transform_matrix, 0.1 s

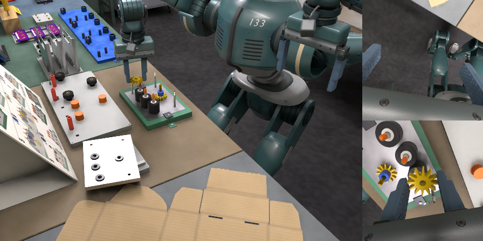R 400 -163 117, 1 0 -100, 88 -48 1, 39. L 308 319 284, 0 0 -100, 0 -100 0, 110. Base. Camera 970 606 657, -57 -57 -60, -71 70 0
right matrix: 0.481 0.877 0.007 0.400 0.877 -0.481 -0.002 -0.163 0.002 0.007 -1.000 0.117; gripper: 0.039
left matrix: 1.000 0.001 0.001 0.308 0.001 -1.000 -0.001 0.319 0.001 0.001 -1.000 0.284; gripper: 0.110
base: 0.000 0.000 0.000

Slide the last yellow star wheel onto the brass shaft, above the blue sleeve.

right matrix: 0.496 0.868 -0.001 0.356 0.868 -0.496 0.000 -0.143 0.000 -0.001 -1.000 0.113; gripper: 0.001
left matrix: 1.000 0.001 0.001 0.309 0.001 -1.000 -0.001 0.319 0.001 0.001 -1.000 0.283
